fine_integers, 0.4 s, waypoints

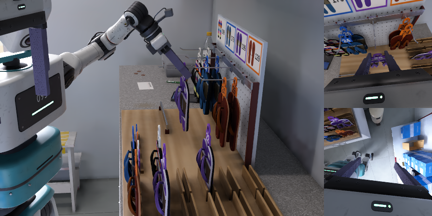R 311 -311 1345, 0 0 -100, 0 -100 0, 128. L 422 450 1197, 60 24 -76, 38 -92 0, 50. Base. Camera 702 -836 1572, -25 90 -36, 96 28 1
31119,-31081,134492,-31407,1,-3,12800,42214,45041,119723,-27771,-5526,-10216,4958,0,0,0

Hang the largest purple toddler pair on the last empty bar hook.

31131,-31159,134462,-31415,1,-2,12800,50354,48857,119974,-27793,-5439,-10179,4453,-1,1,-3
